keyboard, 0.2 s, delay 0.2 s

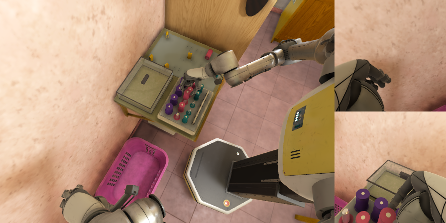R 125 783 419, -13 94 -32, -93 -1 36, 14, tips 15 30 134, 16 71 135, 7 48 68, -11 46 60. L -179 570 -39, 0 100 0, 94 0 -35, 104, tips 9 10 133, 25 -112 135, 6 -113 135, -11 -113 131. Base. Camera 950, 3 93 37, 100 -3 0

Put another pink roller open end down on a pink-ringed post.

R> f12 x14 thumb -1 0 0
